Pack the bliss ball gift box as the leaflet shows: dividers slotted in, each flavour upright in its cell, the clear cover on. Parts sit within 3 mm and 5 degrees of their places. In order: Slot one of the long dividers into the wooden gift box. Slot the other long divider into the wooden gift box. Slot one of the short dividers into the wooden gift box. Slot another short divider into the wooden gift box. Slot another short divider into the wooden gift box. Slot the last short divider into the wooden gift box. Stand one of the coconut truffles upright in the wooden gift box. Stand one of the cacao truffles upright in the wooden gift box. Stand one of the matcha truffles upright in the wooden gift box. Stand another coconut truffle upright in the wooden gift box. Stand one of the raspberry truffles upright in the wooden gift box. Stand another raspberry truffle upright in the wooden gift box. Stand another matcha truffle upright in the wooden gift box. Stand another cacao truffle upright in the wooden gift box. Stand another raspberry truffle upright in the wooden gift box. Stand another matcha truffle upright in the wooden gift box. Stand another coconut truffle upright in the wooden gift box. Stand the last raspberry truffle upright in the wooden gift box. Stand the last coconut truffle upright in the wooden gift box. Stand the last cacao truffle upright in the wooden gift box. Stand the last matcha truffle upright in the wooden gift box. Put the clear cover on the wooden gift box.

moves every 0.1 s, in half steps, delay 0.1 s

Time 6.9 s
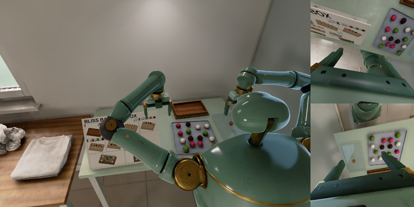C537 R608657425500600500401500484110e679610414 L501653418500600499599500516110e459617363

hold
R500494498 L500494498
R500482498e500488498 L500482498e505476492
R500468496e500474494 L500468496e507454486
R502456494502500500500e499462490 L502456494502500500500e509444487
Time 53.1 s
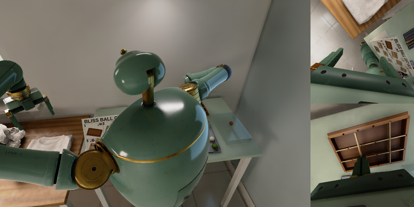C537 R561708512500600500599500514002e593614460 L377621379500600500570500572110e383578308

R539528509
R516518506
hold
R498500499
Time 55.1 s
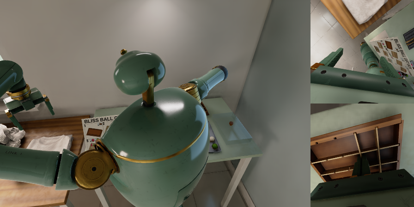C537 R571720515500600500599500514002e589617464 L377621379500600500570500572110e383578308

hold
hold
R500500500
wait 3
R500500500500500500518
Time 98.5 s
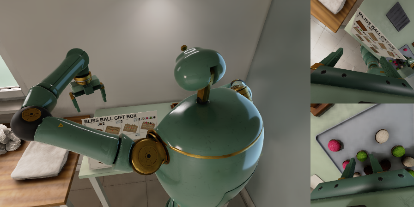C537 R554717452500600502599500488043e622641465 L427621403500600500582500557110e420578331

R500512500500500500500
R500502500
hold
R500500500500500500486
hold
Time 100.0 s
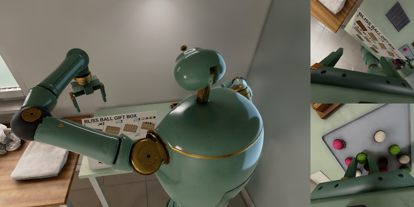C537 R554709453500600502599501488031e623636466 L427621402500600500582500557110e420578332

R514482602497522501500
R516492607500524500500
R513496608500522500500
R514498606500522500500
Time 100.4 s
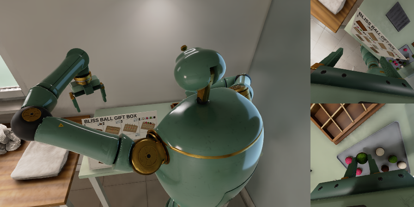C537 R557704474500600501596500473031e626631465 L427621403500600500582500557110e420578331

R514500606502522501500
R513500608502522501500
R513498608503522499500
R514500606503522499500
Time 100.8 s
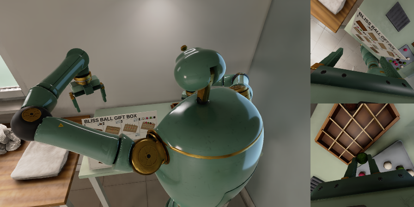C537 R560704498500600500590501457031e623631467 L427621402500600500582500557110e420578331

R515504600503524499500
R512508589503524499500
R509516569503514499500
R506522547
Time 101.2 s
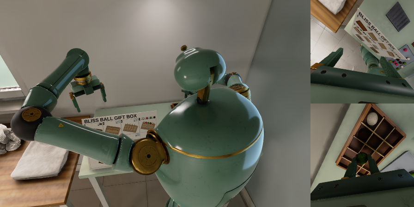C537 R563705520500600500581500442031e613633471 L427621403500600500582500557110e420578331

R502516522
R500506504
hold
hold
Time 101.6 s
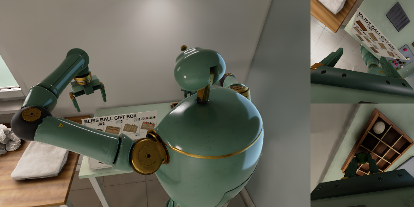C537 R563708526500600501580500440031e608635472 L427621403500600500582500557110e420578332

R500514500
R500528500
R501532498
R501528498
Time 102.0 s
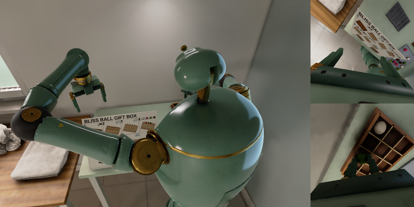C537 R564711526501600501580500440031e607636472 L427621403500600500582500557110e420578331

R501522498
R500516500
hold
hold
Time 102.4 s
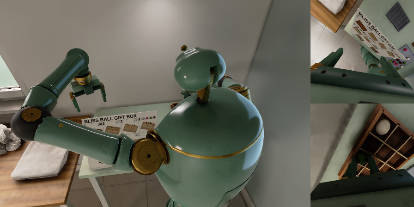C537 R564716526501600501580500440031e606639471 L427621403500600500582500557110e420578332

R501500498
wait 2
R500498500
R500498500500500500507
hold
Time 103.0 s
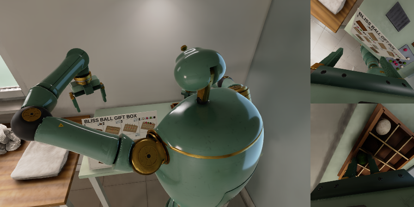C537 R564717526501600501580500440031e606639471 L427621403500600500582500557110e420578332

hold
hold
R500490500500500500504
R501476498
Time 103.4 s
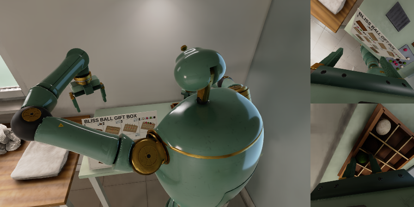C537 R564717526501600501580500440038e606639471 L427621403500600500582500557110e420578332

R502464488
R505458471
R508466445
R512480417
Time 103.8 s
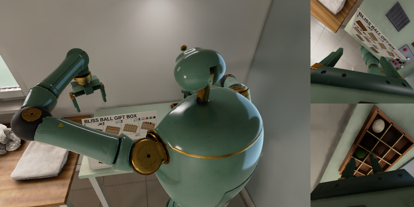C537 R564710523501600502580501440042e611635471 L427621403500600500582500557110e420578332

R515490400498502499500
R515496396
R513500395498500499500
R513502395
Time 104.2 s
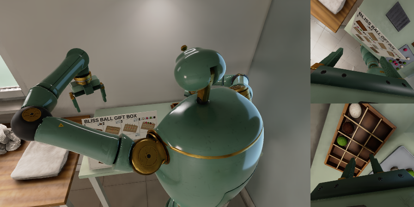C537 R567707503501600502580501440042e625632466 L427621402500600500582500557110e420578332

R515502396
R515502396
R514504398
R514512398
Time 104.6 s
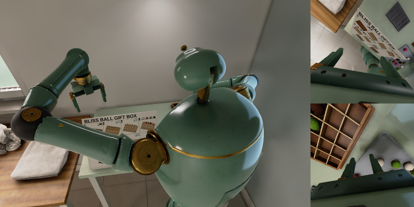C537 R570707481501600503580501440042e635630460 L427621402500600500582500557110e420578332

R511520415498500499500e512498491
R508528445
R502524471
R501512487
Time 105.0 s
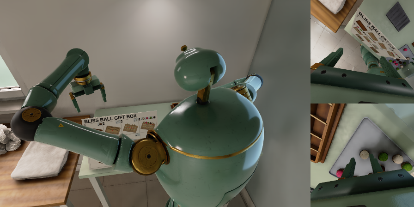C537 R572711463501600503580501440042e638629458 L427621402500600500582500557110e420578332

hold
hold
hold
R502518501
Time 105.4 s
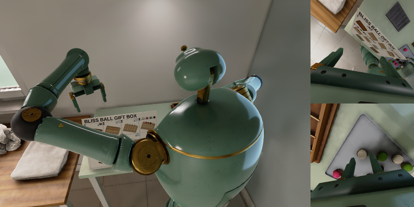C537 R572712461501600502580500440042e638630458 L427621402500600500582500557110e420578332

R500534500
R500534500
R500526500
R501514498
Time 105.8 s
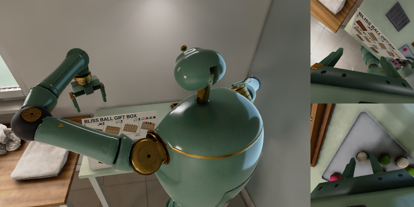C537 R572719462501600502580500440042e637633458 L427621403500600500582500557110e420578332

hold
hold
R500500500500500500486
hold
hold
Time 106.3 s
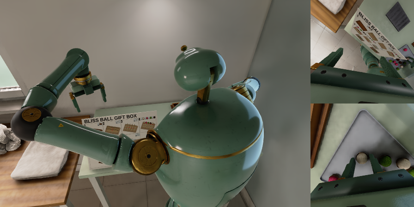C537 R572720462501600502580500440032e636634458 L427621402500600500582500557110e420578332

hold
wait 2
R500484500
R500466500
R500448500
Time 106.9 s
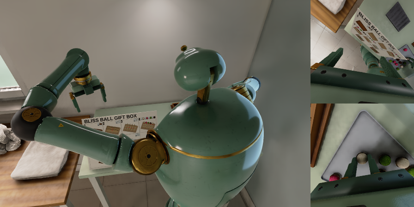C537 R572718462501600502580500440031e637633458 L427621403500600500582500557110e420578332

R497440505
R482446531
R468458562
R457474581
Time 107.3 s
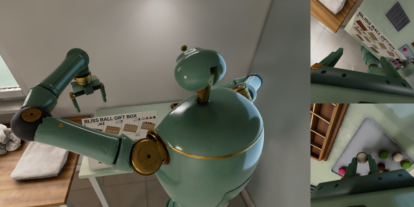C537 R569706466501600502580500440032e638629458 L427621402500600500582500557110e420578332

R453490588
R453496588e445510533
R455498589502500501500
R454498591
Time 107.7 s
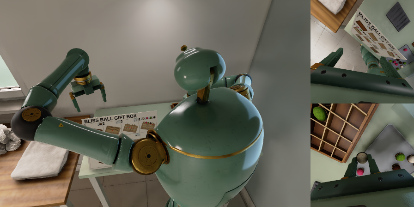C537 R559704486501600501580499440032e627631465 L427621403500600500582500557110e420578332

R454500591
R454500591
R455500589
R455504589
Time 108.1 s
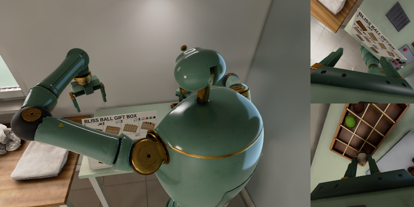C537 R549704506501600500580499440032e612634471 L427621403500600500582500557110e420578332

R458510584
R468518562
R481524538
R495516518
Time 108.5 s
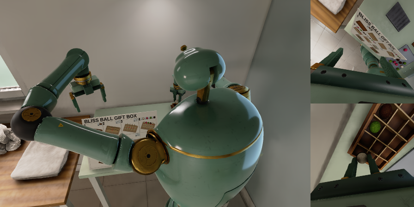C537 R541707521501600500580499440031e594635474 L427621403500600500582500557110e420578331

R500506504
R502502501
hold
R500502500
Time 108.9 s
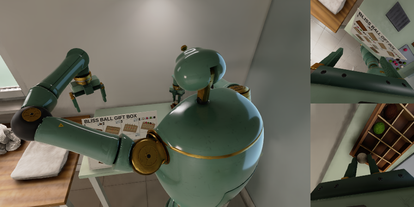C537 R540708523501600501580500440031e591636474 L427621403500600500582500557110e420578332

R501514498
R501526498
R501532498501500503500
R500530500
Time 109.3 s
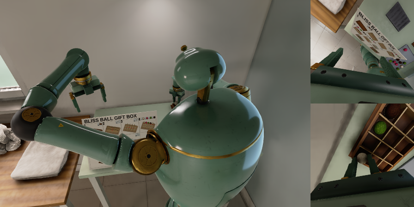C537 R540712523501600501580500440031e590638474 L427621403500600500582500557110e420578332

R500524500
R500514500
hold
R501502498
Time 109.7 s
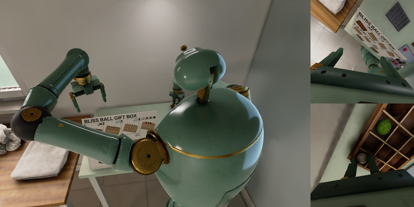C537 R540717523500600502580501440031e589641473 L427621403500600500582500557110e420578332

hold
hold
R500500500500500500507
hold
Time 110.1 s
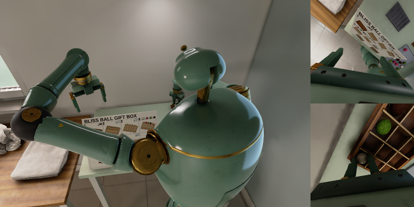C537 R540717523500600502580501440032e589641473 L427621402500600500582500557110e420578331

hold
hold
R501492498500500500504
R501476498
R500462488
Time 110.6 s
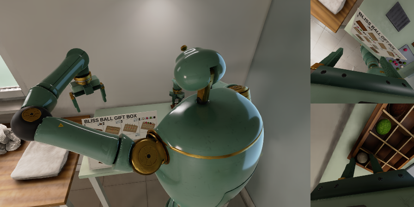C537 R540717523500600502580501440042e589641473 L427621403500600500582500557110e420578332

R500458468
R498466442
R498480414498500499500
R496490397
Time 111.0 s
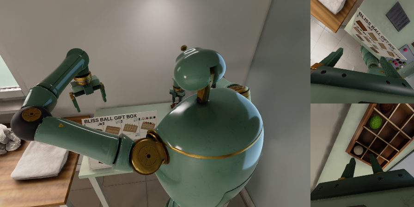C537 R540708516500600502580501440042e597637473 L427621403500600500582500557110e420578332

R496496392
R496500392
R496502392
R496504392
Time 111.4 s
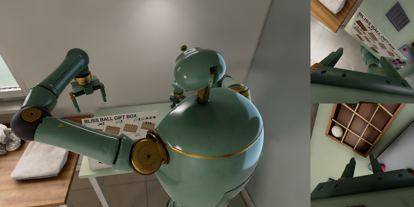C537 R539707493500600502580501440042e606637472 L427621402500600500582500557110e420578332

R497510395
R497520411
R498528439
R498524467
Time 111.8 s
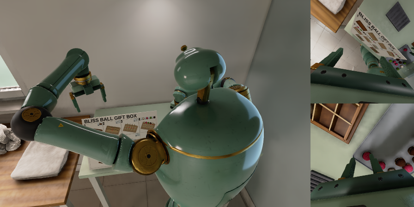C537 R538709471500600502580501440042e609641470 L427621402500600500582500557110e420578332

R500512488
hold
hold
hold
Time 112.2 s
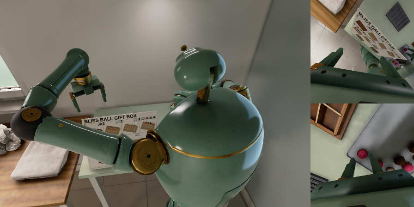C537 R538713467500600501580501440042e608643469 L427621403500600500582500557110e420578332

R500516500
R502534501
R503534499
R501526498
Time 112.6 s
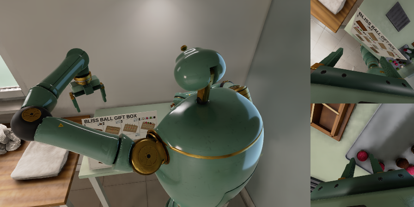C537 R538718468500600501580501440042e608645468 L427621403500600500582500557110e420578332

R501514498
R500504500
hold
hold
R501498498500500500486
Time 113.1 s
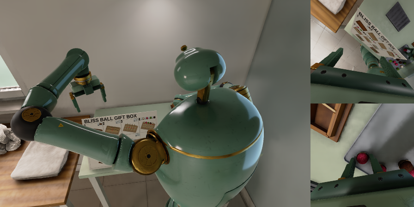C537 R538720468500600501580501440042e607647468 L427621402500600500582500557110e420578331

hold
hold
hold
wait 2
R500484500
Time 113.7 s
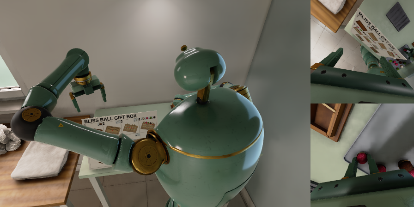C537 R538720467500600501580501440030e607646468 L427621403500600500582500557110e420578332

R500466500
R500448500
R502438505499500497500
R510444535
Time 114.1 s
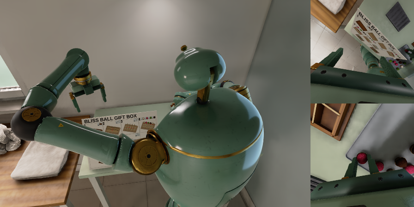C537 R538713467500600501580501440030e608643469 L427621403500600500582500557110e420578332

R518458570
R523476591
R525490599
R525496599
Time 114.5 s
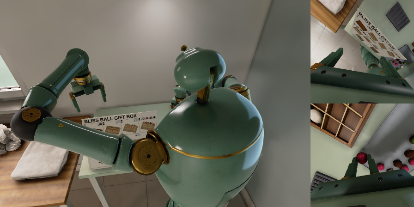C537 R541704481501600501580499440030e611637471 L427621402500600500582500557110e420578331

R525498599502500501500
R524500601
R524500601
R523504598
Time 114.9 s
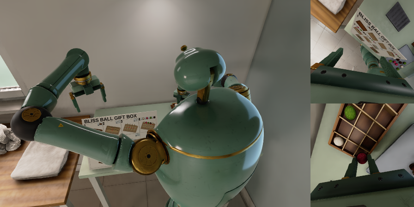C537 R547704503501600501580499440030e610635472 L427621402500600500582500557110e420578331

R522508592
R516518569
R511524541
R505516519
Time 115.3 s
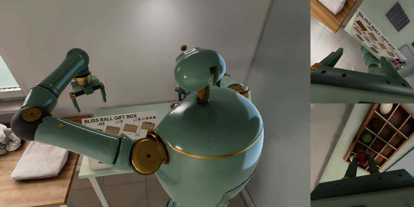C537 R551706522501600500580499440030e602635473 L427621403500600500582500557110e420578331

hold
hold
hold
R499514497502500501500
